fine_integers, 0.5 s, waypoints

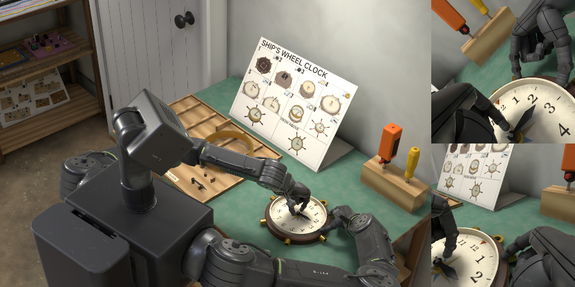R 576 -189 833, -12 66 -74, 98 20 1, 39, tips 16 4 104, 15 76 106, 5 37 61, -8 34 54, -17 33 49. L 557 -102 843, 0 0 -100, -95 32 0, 8, tips 13 -25 104, 13 -54 105, 5 -37 62, -8 -34 55, -18 -33 50. Base. Camera -530 -652 2054, 61 48 -63, 61 -79 -1
57626,-18858,83314,-15830,-19448,-6255,3942,1618,411,10420,1457,7559,10606,534,3666,6064,-797,3376,5437,-1740,3286,4886,55662,-10188,84257,18332,-25509,3,799,1273,-2472,10398,1287,-5358,10515,531,-3704,6155,-798,-3421,5497,-1811,-3270,4998,0,0,0

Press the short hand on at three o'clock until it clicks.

57453,-18688,82751,-15811,-19445,-6095,4007,1265,415,10416,1302,7683,10587,532,3665,6054,-802,3381,5489,-1743,3298,4961,55784,-10347,83657,20476,-23800,106,816,1271,-2427,10413,1236,-5409,10521,524,-3701,6123,-800,-3370,5523,-1797,-3273,5011,-5,-27,0
